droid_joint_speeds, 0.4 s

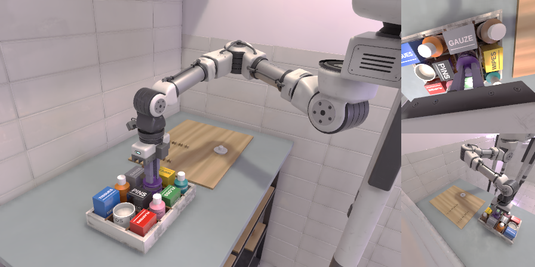R joints 22 100 -100 113 96 -78 80, 622 250 97, 0 -1 -100, 16 -99 1, 16. Torso joints 658. Base. Camera 140 711 562, 52 -74 -44, -80 -60 6

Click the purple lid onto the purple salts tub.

[-0.01, -0.03, -0.03, -0.01, -0.04, 0.02, 0.01, 1.00, 0.000, 0.000, 0.000, 0.000]
